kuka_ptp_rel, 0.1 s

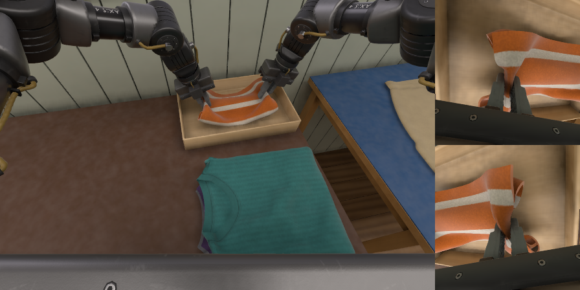R joints 101 15 -128 63 -46 37 -43, 664 -162 73, -1 31 -95, 20 -93 -31, 11. L joints 101 10 -119 78 -47 16 -5, 622 40 73, 11 -30 -95, 16 -94 31, 11. Torso joints 680. Base. Head 0 56. Camera 121 0 563, 56 0 -83, 0 -100 0

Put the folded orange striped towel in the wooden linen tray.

R: PTP_REL {A1 -1.01, A2 -0.73, A3 -0.47, A4 -1.36, A5 0.14, A6 0.31, A7 -0.32}
R: GRIP(6.2)
L: PTP_REL {A1 -0.88, A2 -0.33, A3 -0.36, A4 -0.65, A5 0.22, A6 -0.37, A7 -0.31}
L: GRIP(6.6)
